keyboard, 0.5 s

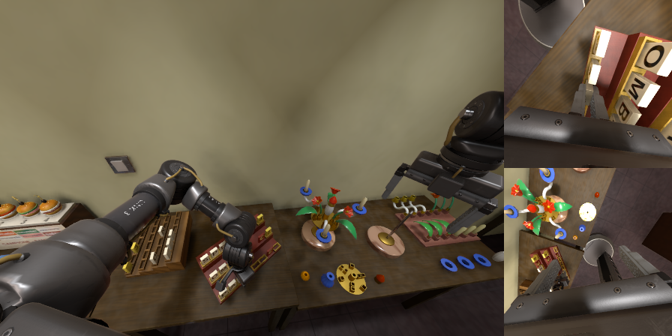R 372 307 239, 0 100 0, 65 0 -76, 110. L -44 719 241, 0 100 0, -64 0 77, 10. Camera 774, 0 62 78, 100 0 0

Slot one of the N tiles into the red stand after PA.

L> z21
